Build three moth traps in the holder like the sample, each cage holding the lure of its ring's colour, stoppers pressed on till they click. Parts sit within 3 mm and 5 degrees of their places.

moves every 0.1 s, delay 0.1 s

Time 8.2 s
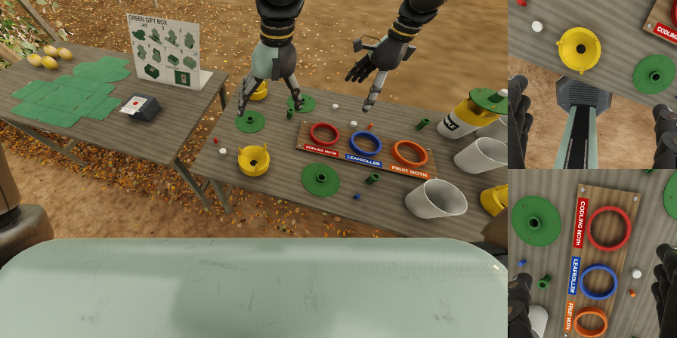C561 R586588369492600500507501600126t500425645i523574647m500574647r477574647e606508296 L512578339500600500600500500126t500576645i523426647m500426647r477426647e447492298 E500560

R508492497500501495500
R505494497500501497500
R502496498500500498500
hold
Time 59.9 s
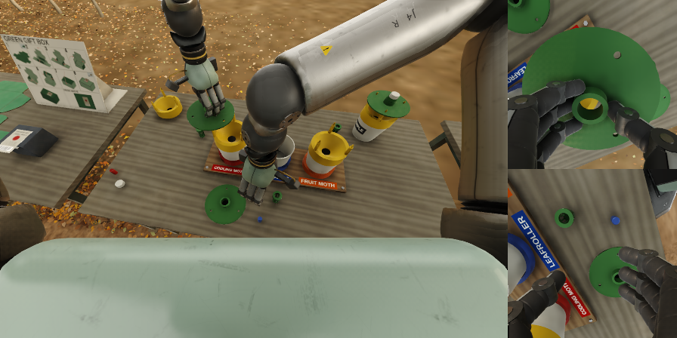C561 R505616299499600501450501414057t500462645i523536647m500536647r477536647e571516314 L466597359500600500431501573032t500523645i523483645m500474647r477483645e416507305 E500560

R506513492 L514496495
R510521489 L522495494500501500500
R513528488 L527497494
R514529488 L526504495
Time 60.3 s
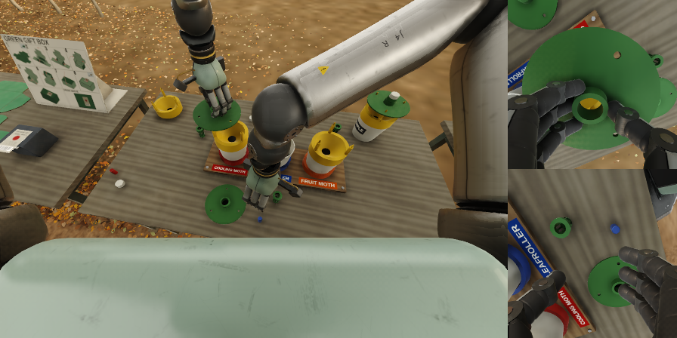C561 R508623296500600501450501414057t500462645i523536647m500536647r477536647e572520316 L473596358501600499432501573032t500523645i523483645m500474647r477483645e420506306 E500560

R513527488499500500500 L521511496499501499500
R509520490 L512513497
R505512494 L503511498
R502505497
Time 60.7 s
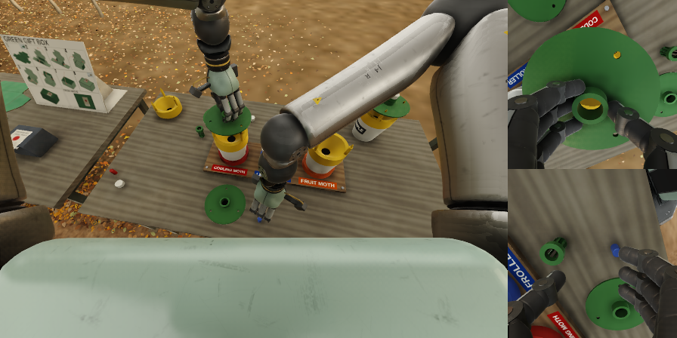C561 R513634292499600500450500414057t500462645i523536647m500536647r477536647e572529319 L480600356501600498433502574032t500523645i523483645m500474647r477483645e424509309 E500560

L499501498
hold
hold
hold
L500501499500500499500
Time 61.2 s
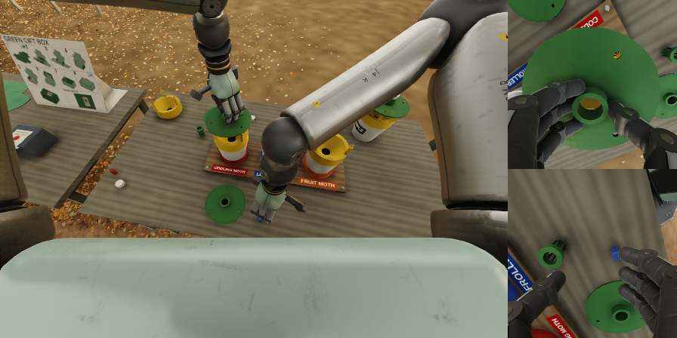C561 R513635292500600500450500414057t500462645i523536647m500536647r477536647e572530319 L480601356501600498433502574032t500523645i523483645m500474647r477483645e424510309 E500560

L499503499500501498500
L499503499
L500503499
L500504499
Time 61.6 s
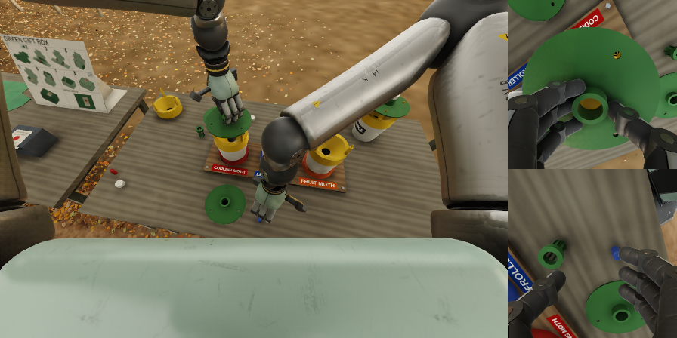C561 R513635292500600500450500414057t500462645i523536647m500536647r477536647e572530319 L480603356503600498433503574032t500523645i523483645m500474647r477483645e423511309 E500560

L500504499
L500504498
L500504498
L500503499
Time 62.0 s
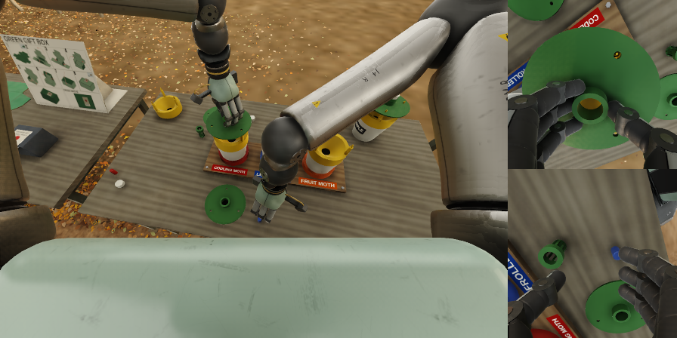C561 R513635292500600500450500414057t500462645i523536647m500536647r477536647e572530319 L480605356503600498433503574032t500523645i523483645m500474647r477483645e423512310 E500560

L500503499
L500503499
L500503499
L500502499t500493498m500514496
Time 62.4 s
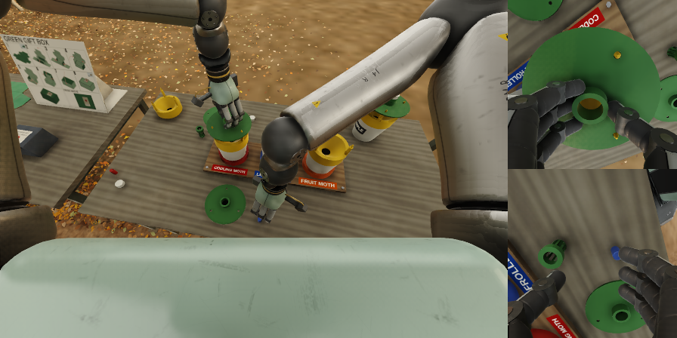C561 R513635292500600500450500414057t500462645i523536647m500536647r477536647e572530319 L480607356503600498433503574032t500523645i523483645m500474647r477483645e423513311 E500560

hold
hold
L501500499t500496499m500507498
Lt500499500m500500501
L500499499t500501500i500499500m500499500r500499500
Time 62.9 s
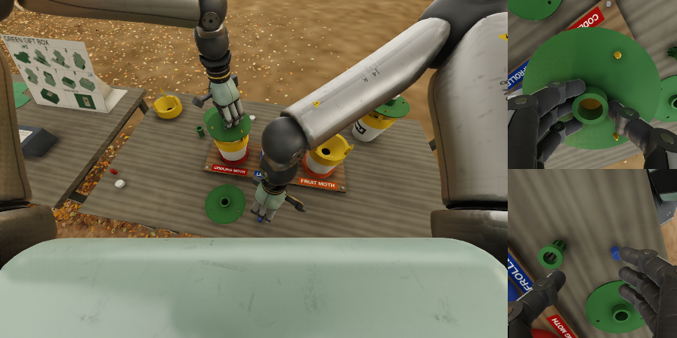C561 R513635292500600500450500414057t500462645i523536647m500536647r477536647e572530319 L480607356503600499433503574033t500524645i523483645m500473647r477483645e423513311 E500560

hold
Lt500501500i500498500m500499499r500498500
L500498498t500502500i500498500r500498500
L500493498t500506500i500494500m500495500r500494500
R499500499 L499486500t500502500i500495501m500499500r500496501e503491496
R493500500 L493478504t500504500i500492501m500497500r500493501
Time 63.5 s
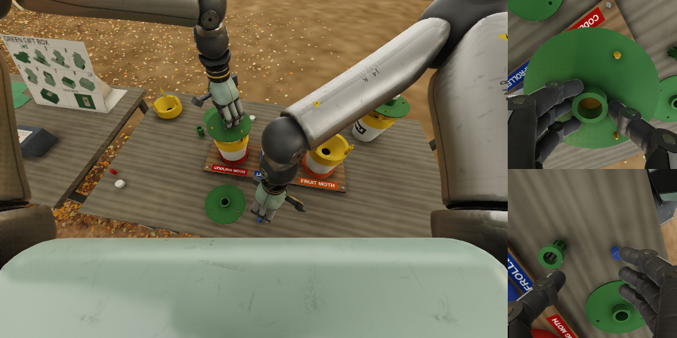C561 R513635292500600500450500414057t500462645i523536647m500536647r477536647e572530319 L480606356503600498433503574038t500526645i523481645m500470647r477480645e423513310 E500560

R486500501e486498501 L485475509501500501500t500506500i500490501m500496500r500491501
R477501504 L472482518t500508500i500490501m500494500r500489501
R469502506 L462492525t500506500i500492500m500496499
R461503508 L457501529m500499499r500495500
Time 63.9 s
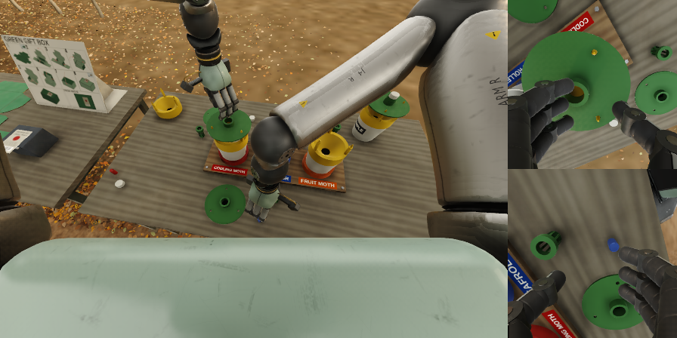C561 R507635293500600500449500414057t500462645i523536647m500536647r477536647e566530320 L473597361502600499433502574048t500532645i523471647m500466647r477471647e421508308 E500560

R456503509 L457508529m500501500
R455503509 L459515527i500499500
R457502509 L463521525501500501500m500501500
R463502507e468502495 L468529522
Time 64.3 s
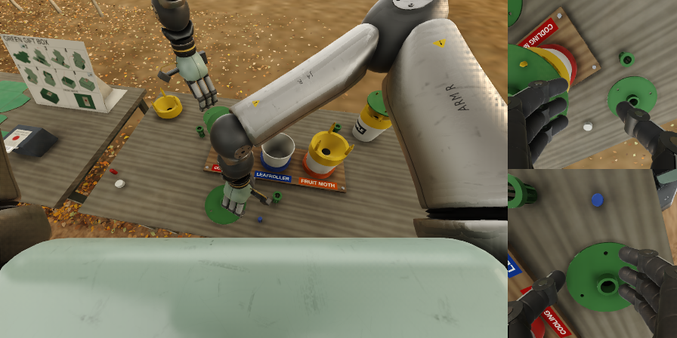C561 R489637297500600500449500414057t500462645i523536647m500536647r477536647e551532320 L455601374503600499433503574053t500535645i523466646m500465647r477466647e419512309 E500560

R471501506 L473536518e499529513
R481501504 L481542512501500501500e497534513
R488500502 L487545508e497537512
R495500500 L493540504501500501500e499532510
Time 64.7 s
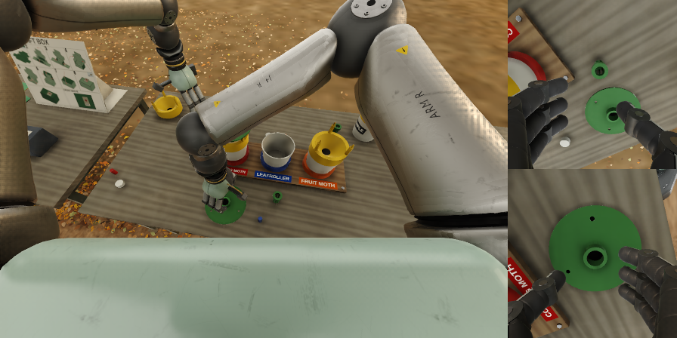C561 R476637300500600500450500414057t500462645i523536647m500536647r477536647e539533318 L443616382502600499433502574052t500535645i523466646m500466647r477466647e418523314 E500560

R499499499 L497533501
L500521499501500501500
L500513498
L501505499
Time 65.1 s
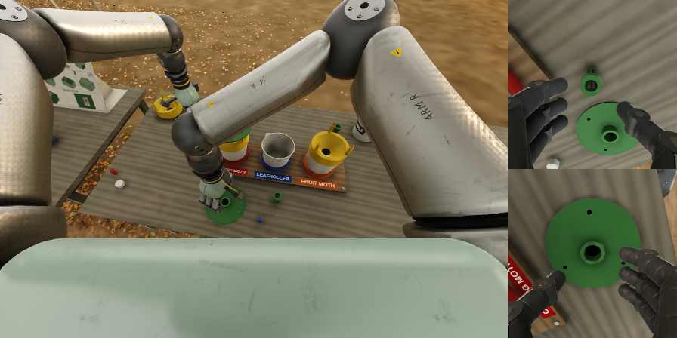C561 R474638300500600500450500414057t500462645i523536647m500536647r477536647e538533318 L440631384501600500433501574052t500535645i523466646m500466647r477466647e417533316 E500560

hold
hold
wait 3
L501498498
hold
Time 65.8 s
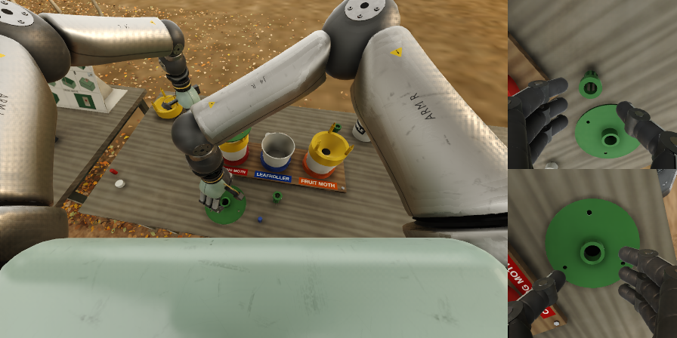C561 R474638300500600500450500414057t500462645i523536647m500536647r477536647e538533318 L440633384501600500433500574052t500535645i523466646m500466647r477466647e417534317 E500560

hold
hold
R502505499 L501505499
R502512499 L501511499
R501516500 L501517499
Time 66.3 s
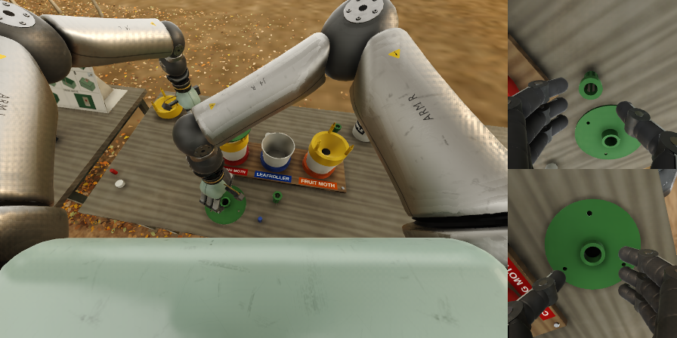C561 R475639300500600500449500414057t500462645i523536647m500536647r477536647e538534318 L440634384501600500433500574052t500535645i523466646m500466647r477466647e417535317 E500560

R501518500 L501520499501500501500t500498500i500502500m500502500r500502500e502520504
R501519499 L501520498t500495500i500505500m500505500r500505500
R501519499t500502500i500498500m500498500r500498500 L500519498t500491500i500508500m500509500r500509500
R501519498t500505500i500494500m500495500r500495500 L501512499t500489500i500511500m500511500r500511500
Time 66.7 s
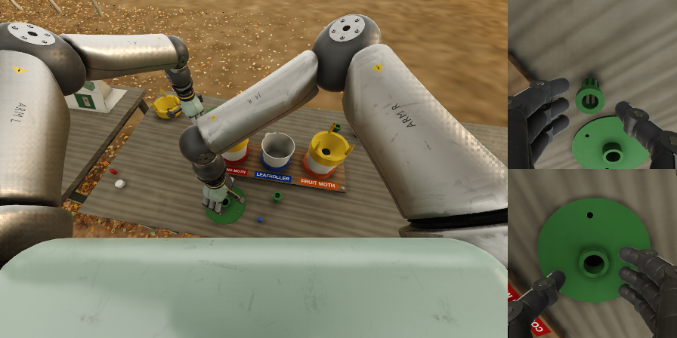C561 R475647300500600500449500414057t500462645i523536647m500536647r477536647e537539318 L440643384500600501433499574047t500533645i523469646m500468647r477469647e417541318 E500560

R502518499t500509500i500491500m500491500r500491500 L501507499t500488500i500512500m500512500r500512500
R501513499t500511500i500489500m500489500r500489500 Lt500488500i500512500m500512500r500511500
R501507499t500512500i500488500m500488500r500488500 L501500498t500497499i500500499m500501500r500501500
R500503499t500513500i500488500m500488500r500488500 Lt500495498i500499499m500503498r500499499
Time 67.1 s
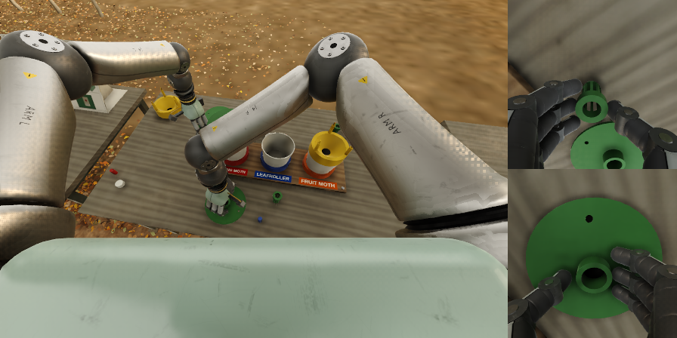C561 R475654300500600500449500414039t500470645i523526647m500527647r477527647e535545319 L440646384500600501433499574029t500523646i523482647m500477648r477482647e417544318 E500560

R501501499t500502499i500499499m500499499r500500499 Lt500493496i500499499m500506497r500500498
Rt500504498i500501499m500498499r500501499 Lt500493497
Rt500507497i500501499m500496498r500501499 Lt500492498i500504500m500510498r500504500
Rt500508497i500499499m500495498 Lr500503500
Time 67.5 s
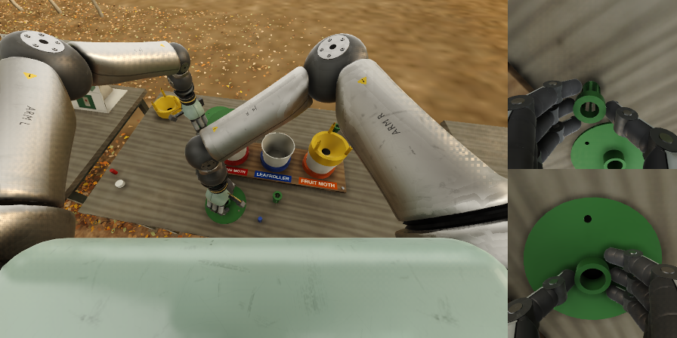C561 R475655300500600500449500414035t500474645i523522646m500526647r477522646e535545319 L440646384500600501433499574029t500521644i523480646m500475647r477482645e417544318 E500560

Rt500509497i500497499m500492498r500497499
R501496499m500492499 Lm500512497
R501489499t500508498 Lt500493498r500501500
R501479500
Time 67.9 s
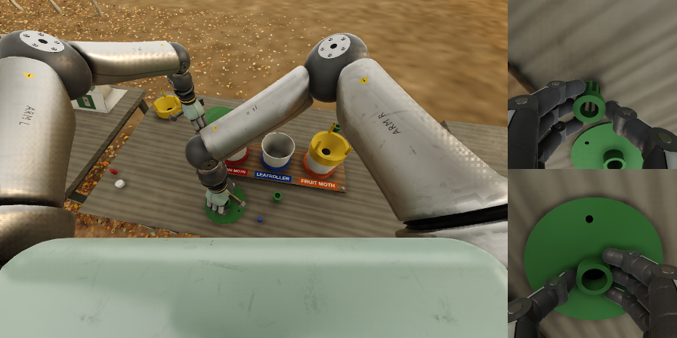C561 R475654300500600500449500414034t500476644i523519645m500527647r477520645e535545319 L440646384500600501433499574028t500521644i523483646m500475647r477484645e417544318 E500560

R504470501500501500500i500499500m500490498r500499500
R510459503500502500500
R516453506500502500500e523468499
R523453509500502500500e531466498 L501499499
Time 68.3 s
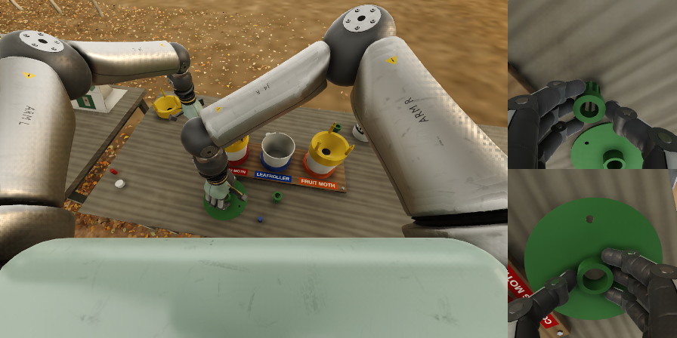C561 R477639302499600500448500415033t500476644i523519645m500527647r477519645e540537319 L440646384500600501433499574028t500521644i523484646m500475647r477485645e417544318 E500560

R529455511500502500500
R535458514500502500500
R538462515500502500500i500499500m500489497r500499500e545474493
R542466516500502499500e545467486
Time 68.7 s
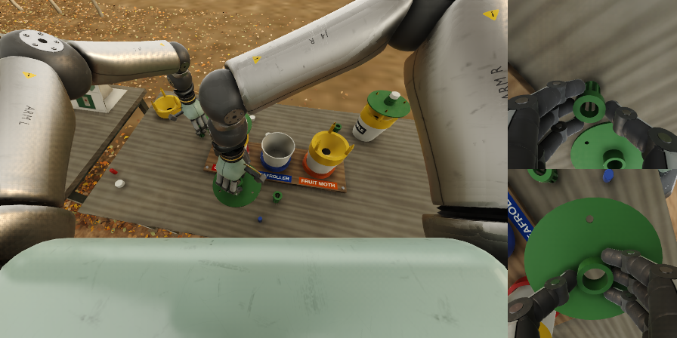C561 R490620307499600500445500416033t500476644i523518645m500527647r477519645e556523318 L440646384500600501433499574028t500521644i523484646m500475647r477485645e417544318 E500560

R543469517e545470483
R545471518500502500500e548480483
R545473518e547488483
R547476518499502499500e544489480
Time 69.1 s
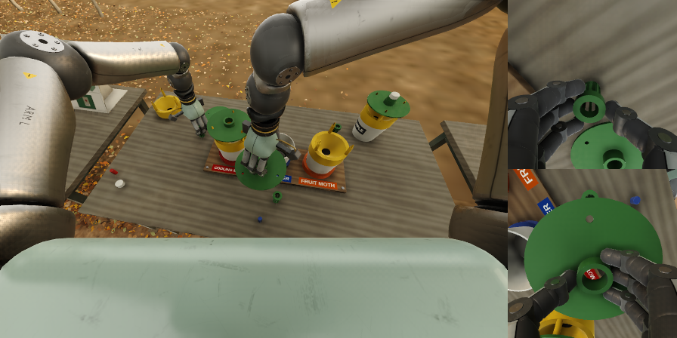C561 R509607315499600501443500418033t500476644i523518645m500527647r477518645e577511311 L440646384500600501433499574028t500521644i523484646m500475647r477485645e417544318 E500560

R548477519499502499500e539482474
R547478519500502500500e536483472
R548478519
R549481519500502499500e529493476
